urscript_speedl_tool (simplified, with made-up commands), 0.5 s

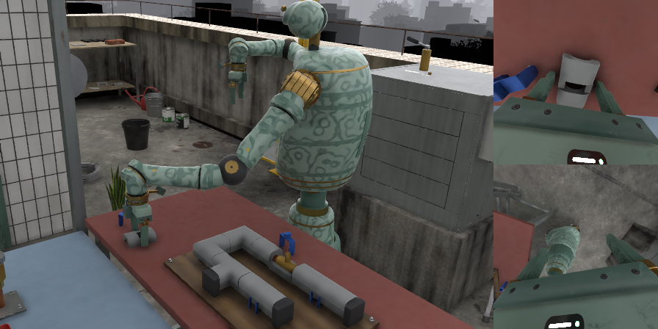R -27 463 2000, 0 100 0, 28 0 96, 110. L -313 751 1298, 0 100 -1, 52 -1 -85, 76. Base. Camera 768, 1 36 93, 100 -3 0

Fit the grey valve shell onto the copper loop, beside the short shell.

right: speedl(in_tool([0.000, 0.000, 0.000, 0.00, 0.00, 0.00]), a=5)
right: rq_move(0)
left: speedl(in_tool([0.001, 0.000, -0.008, 0.00, 0.00, 0.00]), a=5)
left: rq_move(133)
set_base([0.000, 0.000, 0.000])
